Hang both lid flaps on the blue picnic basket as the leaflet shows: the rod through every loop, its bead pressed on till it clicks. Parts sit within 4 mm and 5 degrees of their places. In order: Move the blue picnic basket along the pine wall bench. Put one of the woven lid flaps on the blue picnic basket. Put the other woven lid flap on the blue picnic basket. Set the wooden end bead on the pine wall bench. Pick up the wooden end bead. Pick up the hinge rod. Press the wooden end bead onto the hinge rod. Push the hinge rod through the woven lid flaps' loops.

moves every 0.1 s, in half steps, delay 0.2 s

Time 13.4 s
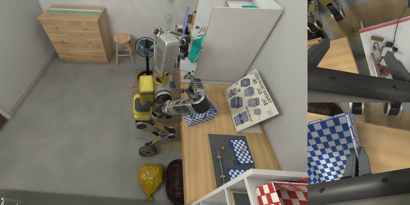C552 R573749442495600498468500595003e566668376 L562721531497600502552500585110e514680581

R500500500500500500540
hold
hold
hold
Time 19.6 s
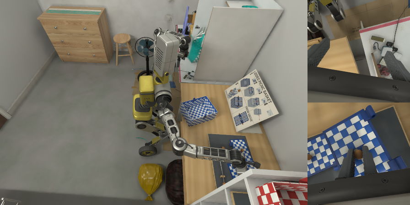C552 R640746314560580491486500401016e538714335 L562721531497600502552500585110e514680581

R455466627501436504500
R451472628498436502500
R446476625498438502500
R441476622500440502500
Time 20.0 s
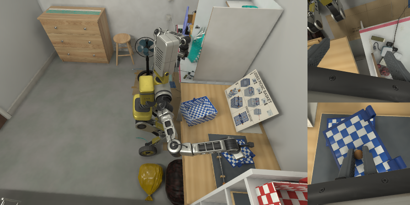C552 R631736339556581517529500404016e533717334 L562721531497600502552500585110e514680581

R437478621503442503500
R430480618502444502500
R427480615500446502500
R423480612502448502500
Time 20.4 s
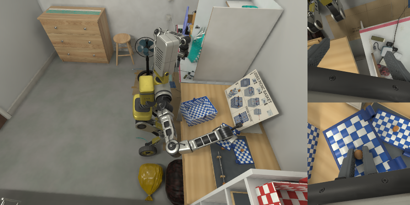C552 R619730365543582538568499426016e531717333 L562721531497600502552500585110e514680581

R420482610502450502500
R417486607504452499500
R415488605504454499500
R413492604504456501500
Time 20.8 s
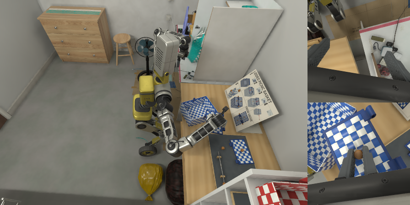C552 R602726389525582552590499457016e532716333 L562721531497600502552500585110e514680581

R414502601504456501500e515476505 Le498500500
R426518589504462501500
R439530573502468502500
R459540546503480503500
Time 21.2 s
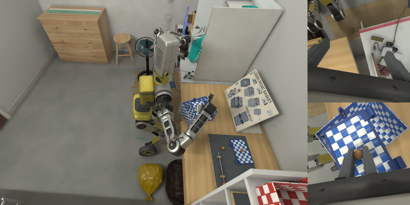C552 R584725411508581559599499488016e534714334 L562721532497600502552500585110e514680581

R481540523502490502500
R494524508
R498508502
hold
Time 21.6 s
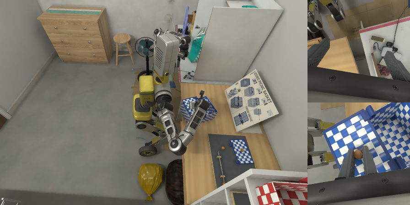C552 R575732421498580560600500504016e535713334 L562721531497600502552500585110e514680581

hold
R500504498
R498510498
R498514498
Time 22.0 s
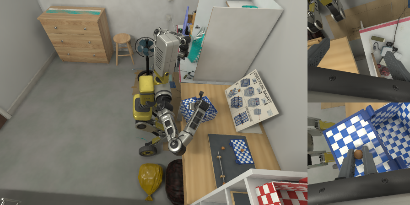C552 R575733421498580560600500505016e535713334 L562721531497600502552500585110e514680581

R500516498
R502516500
R502514500
R500512502
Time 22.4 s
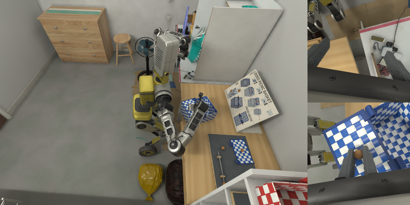C552 R574736421497580560600500505016e534715334 L562721531497600502552500585110e514680581

R500510502
R501506504
R501502504
R499500504
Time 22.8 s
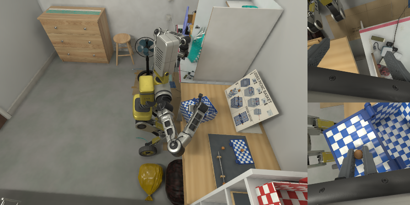C552 R575739421497580560600500505016e534715334 L562721531497600502552500585110e514680581

hold
hold
hold
R500500500500498500529
hold
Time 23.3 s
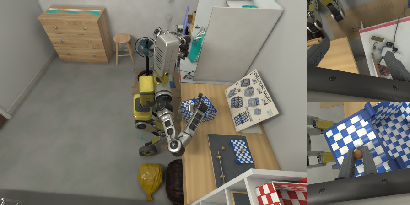C552 R575739422497580560600500505016e534715334 L562721531497600502552500585110e514680581

hold
hold
R502488489
R506468472498500500500
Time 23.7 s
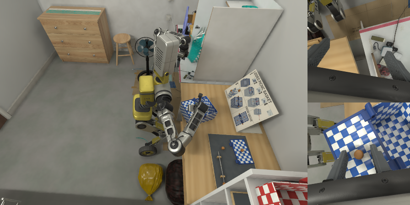C552 R575739422497580560600500505045e534715334 L562721531497600502552500585110e514680581

R520450444492500500500
R541442417480500500500
R563448400467500499500
R584466393456498498500e545442519
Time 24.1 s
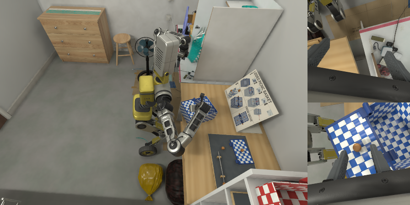C552 R577733416497581558600500505045e534715334 L562721531497600502552500585110e514680581

R601488393450500497505e551436525
R610502397448500497500
R613512403450500497500
R616518406454502498500
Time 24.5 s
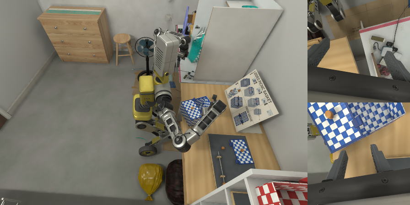C552 R594725393498595533600500506050e542704337 L562721531497600502552500585110e514680581

R620524413458504497500
R623530419463504498500e572470554
R623536425467504497500e575478561
R620540430470504496500e581494568
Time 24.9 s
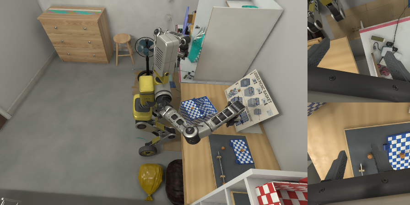C552 R618728374499600501600501504050e556696346 L562721531497600502552500585110e514680581

R609546437475502497500e579510570
R592548442479502499500
R566546454483502498500
R542544468
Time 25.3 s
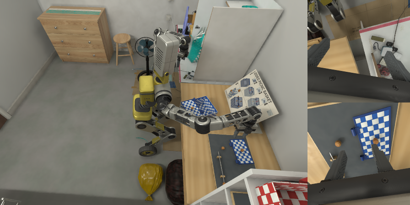C552 R643736359499598481600501501050e573694360 L562721531497600502552500585110e514680581

R522532481493500497500
R510516490
hold
hold
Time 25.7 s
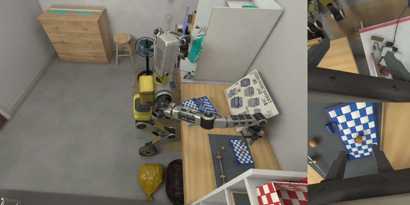C552 R653745351499596473600501500050e582699369 L562721531497600502552500585110e514680581

hold
R499522494506500501500
R497544488512500499500
R496560484512500499500
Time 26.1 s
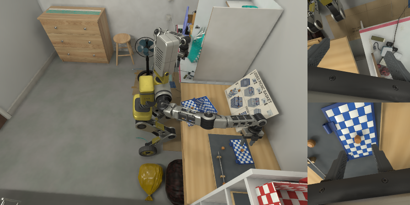C552 R654746351500596473600500500050e582699369 L562721532497600502552500585110e514680581

R497562486508500500500
R500554490
R500540492
R501520496
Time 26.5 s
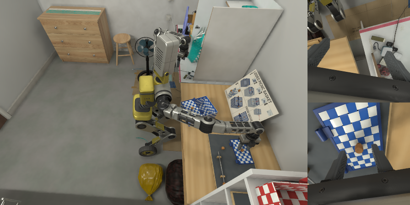C552 R653758348500598480600500500050e581705365 L562721531497600502552500585110e514680581

R500506498
hold
R500500500500500500460
R500500500500500500460
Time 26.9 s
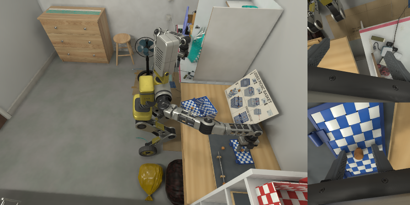C552 R653762347500598480600500500050e581707365 L562721532497600502552500585110e514680581

R500500500500500500461
hold
hold
hold
R499472504
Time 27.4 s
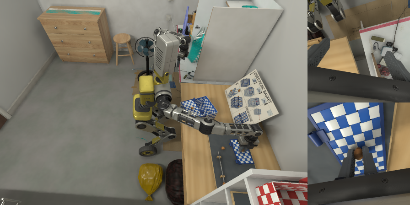C552 R653762347500598480600500500016e581707365 L562721531497600502552500585110e514680581

R494442512
R486416530500498500500
R475408551502498500500
R464416576502498500500
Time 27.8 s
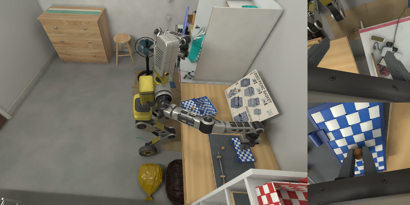C552 R652754349500598480600500500016e581705365 L562721531497600502552500585110e514680581

R453432593502496502500e468456485
R449450602502496502500e473462490
R446460606504496501500e480470494
R444466607504494501500
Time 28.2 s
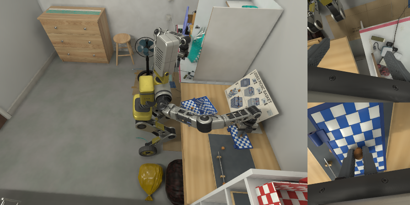C552 R644737366501598481600500503016e574695361 L562721531497600502552500585110e514680581

R440470608502492502500
R438472608500490502500
R436474607500490502500
R434478607500488502500e501470524
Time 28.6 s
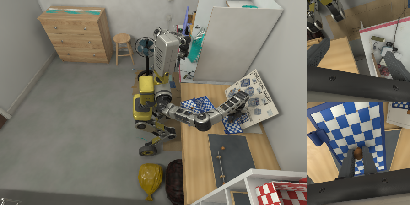C552 R631730389502598482600499508016e571689360 L562721531497600502552500585110e514680581

R434480605500486502500e503468530
R431488604498484502500e508470535
R433498601498484502500e511474539
R442518589498486500500e515482538
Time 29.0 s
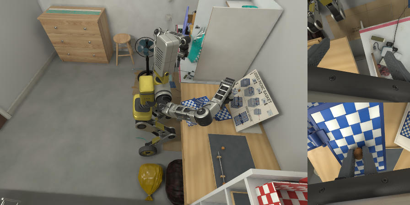C552 R617725411503598481598500518016e570683365 L562721532497600502552500585110e514680581

R452536570500488500500e515494531
R470544542e514504517
R486540520
R495526507500498502500
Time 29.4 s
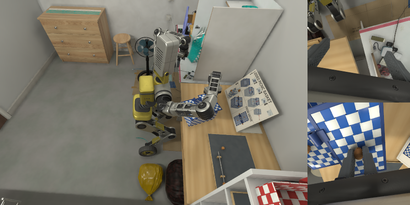C552 R605730428506598480596500527016e573679373 L562721532497600502552500585110e514680581

hold
hold
hold
R502504502
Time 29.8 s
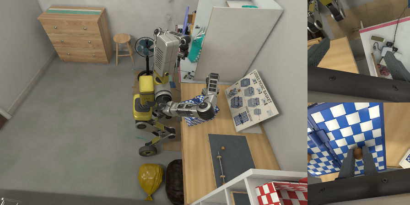C552 R604734430505598480596501528016e575680374 L562721531497600502552500585110e514680581

R500510502502500500500
R500512502
R500512500
R500514500
R500514500
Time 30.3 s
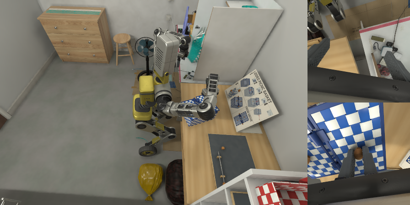C552 R605736430505598481596500528016e575681373 L562721531497600502552500585110e514680581

R498512500
R498510500
R498508498
hold
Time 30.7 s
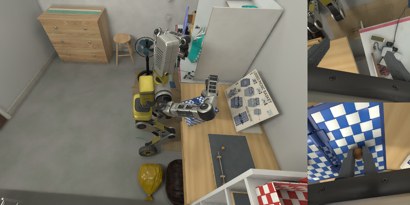C552 R604739430505598481596500528016e576682373 L562721531497600502552500585110e514680581

R500502500
hold
hold
hold
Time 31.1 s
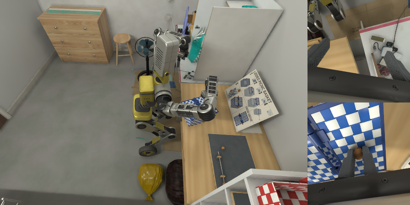C552 R604740430505598481596500528016e576682373 L562721531497600502552500585110e514680581

R500500500500500500529
hold
hold
hold
R498482500500502500500
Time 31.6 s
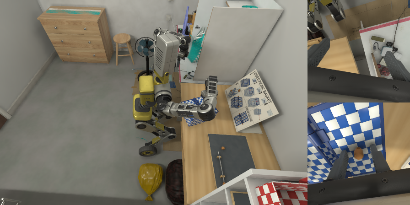C552 R604740430505598481596500528045e576683373 L562721531497600502552500585110e514680581

R498452500500504500500
R501434479506520501500
R509432439515544501500e458492448
R518452398521564501500e443512421
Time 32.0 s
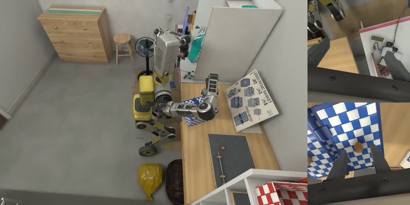C552 R604733430505598481597500525045e575681373 L562721532497600502552500585110e514680581

R523486376524574499500e438538407
R527514367522580497495e436556408
R529524364517582494500e437558420
R528528369513586493500e443554437
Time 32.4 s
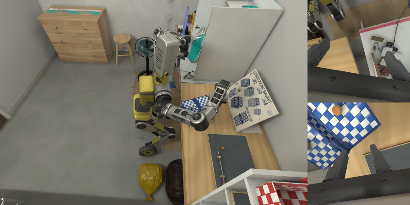C552 R608726407500600497597500476044e564684358 L562721531497600502552500585110e514680581

R527530373508588492500e450548452
R527530375503588493500
R526532379501588496500
R524538388500584498500
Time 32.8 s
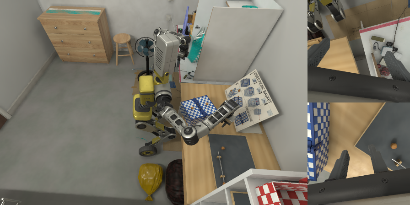C552 R614732379506600506563501422040e551696343 L562721531497600502552500585110e514680581

R523542401498576498500
R520544424497558497500
R514546452498534498500
R509536477498516498500
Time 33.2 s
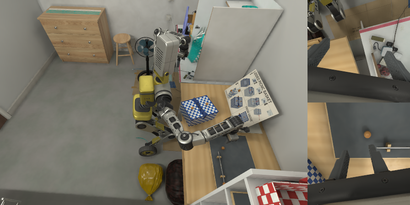C552 R619740356509600502509501400040e546703339 L562721531497600502552500585110e514680581

R505516493
hold
R500500500500500500500
hold
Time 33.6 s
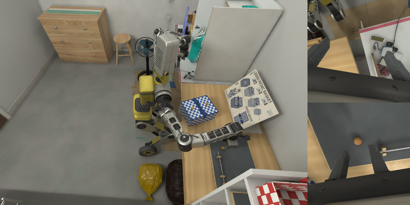C552 R620746351510599500497500400040e546706338 L562721531497600502552500585110e514680581

R500512502
R503534503
R505552505
R505562505
R505558503
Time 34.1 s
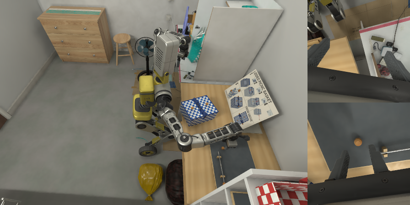C552 R621750352510599500497500400040e545707338 L562721532497600502552500585110e514680581

R504548499
R502530500
R502514500
hold
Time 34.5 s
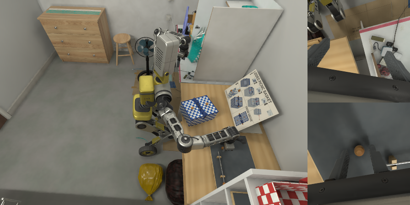C552 R622762352510600500497500400040e546710337 L562721531497600502552500585110e514680581

hold
R500500502500500500460
hold
R500500500
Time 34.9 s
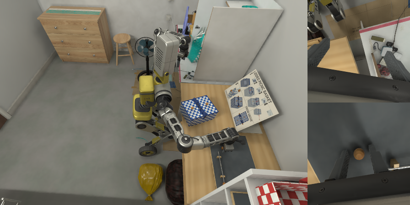C552 R622764352510599500497500400040e546710337 L562721531497600502552500585110e514680581

hold
hold
hold
R499474504
R501446514500498500500
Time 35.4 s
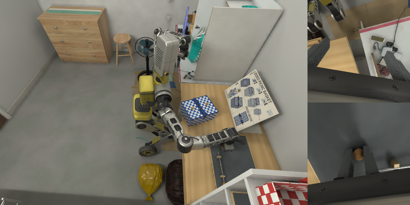C552 R622764352510600500497500400019e546710337 L562721531497600502552500585110e514680581

R504424538500494500500
R508418562500490500500
R511424586500486500500
R512436600500484500500e542452532
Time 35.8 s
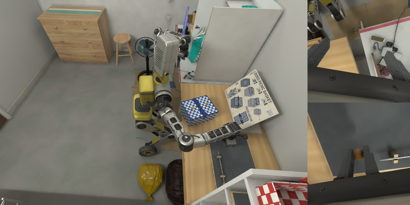C552 R623751358510599500500500400019e547707338 L562721531497600502552500585110e514680581

R512450608500484500500e543450537
R513458612500482500500
R514466616500480500500
R512474616502480500500
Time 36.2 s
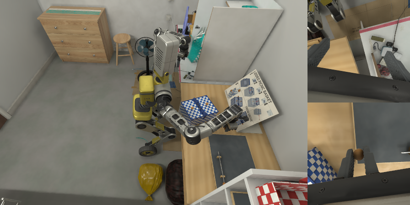C552 R625738380510599501512500401019e556698345 L562721531497600502552500585110e514680581

R506480618502480500500
R502484618502478500500e544468558
R497492622500476500500e543470562
R492496621500474500500e541476565
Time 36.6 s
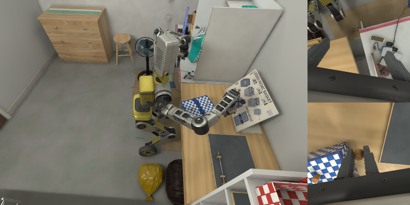C552 R627733405510599502527500404019e566690356 L562721531497600502552500585110e514680581

R488502620502472500500e540482567
R484508620502472500500
R479516617500472500500
R475520616500472500500
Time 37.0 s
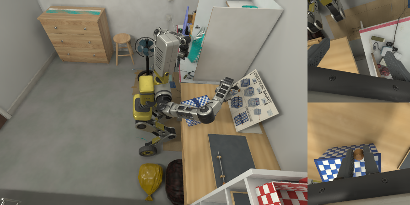C552 R625732432510599504546499411019e576685370 L562721531497600502552500585110e514680581

R473524615502470500500
R468528614502468500500
R467534610500470502500e522504581
R467538608500470502500
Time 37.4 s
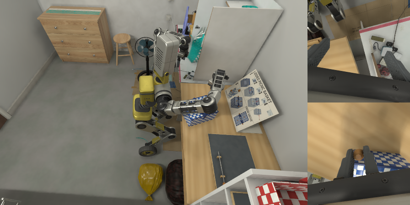C552 R619737457508599506564499423019e583684386 L562721531497600502552500585110e514680581

R468546606500470500500
R469552599502472500500
R474556584502478500500
R482556564502484500500
